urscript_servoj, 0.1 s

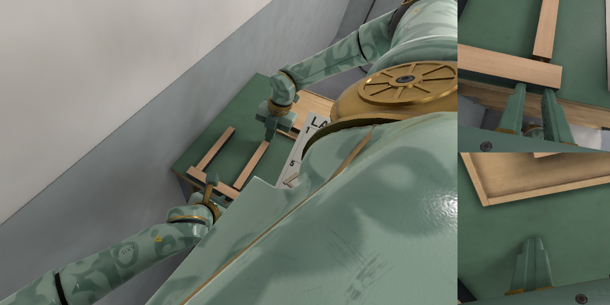R joints 62 87 -105 94 -93 52 67, 272 -506 18, -2 20 -98, -99 -12 -1, 0. L joints 57 -11 -112 82 43 -43 -133, 244 -249 18, 7 -65 -75, -99 -11 0, 20. Torso joints 427. Base. Head -52 54. Camera 84 -57 604, 36 -45 -81, -78 -62 0
servoj([1.0890, 1.5269, -1.8283, 1.6453, -1.6295, 0.9090, 1.1673]) # right
rq_move(255) # right
servoj([0.9977, -0.1907, -1.9566, 1.4373, 0.7463, -0.7582, -2.3183]) # left
rq_move(208) # left
set_torso([0.427])
set_base([0.000, 0.000, 0.0000])
set_head([-0.8992, 0.9503])

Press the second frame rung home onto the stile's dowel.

servoj([1.0842, 1.5258, -1.8270, 1.6911, -1.6651, 0.8989, 1.2293]) # right
rq_move(254) # right
servoj([0.9977, -0.1934, -1.9563, 1.4340, 0.7455, -0.7542, -2.3203]) # left
set_base([0.000, 0.000, 0.0003])
